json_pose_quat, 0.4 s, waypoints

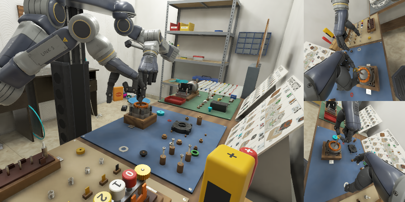R 408 -161 154, 0 0 -100, 58 81 0, 86, tips 15 -4 124, 23 97 126, 7 97 125, -10 40 66, -22 39 60. L 371 -12 151, -5 -3 -100, -49 87 0, 5, tips 17 -32 107, 18 -59 108, 7 -45 64, -10 -41 58, -22 -41 52. Base. Camera 764 -585 332, -49 82 -32, 85 53 6
{"right": {"position": [0.408, -0.161, 0.154], "rotation": [0.000, -0.305, -0.952, 0.000], "gripper": 0.086, "thumb": [0.015, -0.004, 0.124], "index": [0.023, 0.097, 0.126], "middle": [0.007, 0.097, 0.125], "ring": [-0.010, 0.040, 0.066], "little": [-0.022, 0.039, 0.060]}, "left": {"position": [0.371, -0.012, 0.151], "rotation": [0.028, 0.251, -0.968, 0.007], "gripper": 0.005, "thumb": [0.017, -0.032, 0.107], "index": [0.018, -0.059, 0.108], "middle": [0.007, -0.045, 0.064], "ring": [-0.010, -0.041, 0.058], "little": [-0.022, -0.041, 0.052]}, "base": [0.000, 0.000, 0.000]}

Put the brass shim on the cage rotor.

{"right": {"position": [0.408, -0.162, 0.154], "thumb": [0.015, -0.005, 0.124], "index": [0.024, 0.098, 0.126], "little": [-0.021, 0.039, 0.059]}, "left": {"position": [0.371, -0.011, 0.136], "gripper": 0.000, "thumb": [0.017, -0.035, 0.105], "index": [0.019, -0.053, 0.105], "ring": [-0.011, -0.042, 0.058], "little": [-0.021, -0.041, 0.052]}}
